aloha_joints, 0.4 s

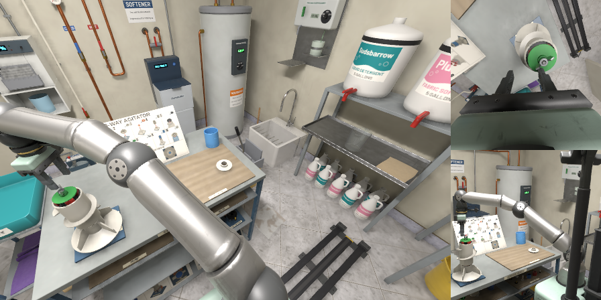R joints -18 55 42 40 -33 93 -18, 618 354 289, -1 0 -100, -88 48 1, 52. Torso joints 535. Base. Camera 4 105 736, 65 -41 -65, -54 -84 0
[-0.310, 0.960, 0.736, 0.690, -0.578, 1.630, -0.322, 0.48, 0.535, 0.000, 0.000, 0.000]

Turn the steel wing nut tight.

[-0.202, 0.885, 0.794, 0.880, -0.583, 1.557, -0.606, 0.47, 0.535, 0.000, 0.000, 0.000]
